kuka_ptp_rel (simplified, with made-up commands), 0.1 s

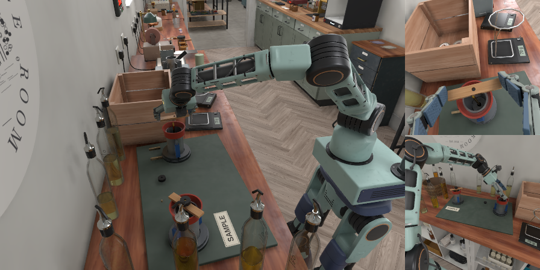R joints -34 45 -57 83 -8 53 -103, 616 -201 192, 11 -70 -71, -99 -15 0, 106. Torso joints 444. Base. Camera 629 699 691, -10 -83 -56, -99 15 -3

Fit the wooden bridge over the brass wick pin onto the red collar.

PTP_REL {A1 0.34, A2 0.97, A3 -0.05, A4 -0.71, A5 0.21, A6 0.49, A7 0.85}
GRIP(96.6)
